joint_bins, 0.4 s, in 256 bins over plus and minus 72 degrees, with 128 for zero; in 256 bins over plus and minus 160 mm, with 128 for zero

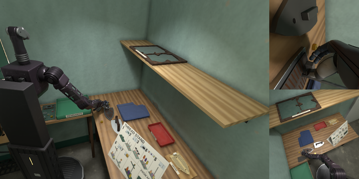R joints 12 28 -21 51 -37 -20 27, 491 -413 30, 20 -67 -71, 96 29 0, 21, tips 13 23 105, 20 56 105, 5 56 105, -8 34 56, -18 33 50. Torso joints 874. Base. Camera -772 -720 1048, 86 2 -51, 8 -99 8

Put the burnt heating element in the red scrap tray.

128 128 128 128 128 128 128 0 128 137 128 128 121 129 128 121 129 128 128 128 128 128 128 128 128 128 128
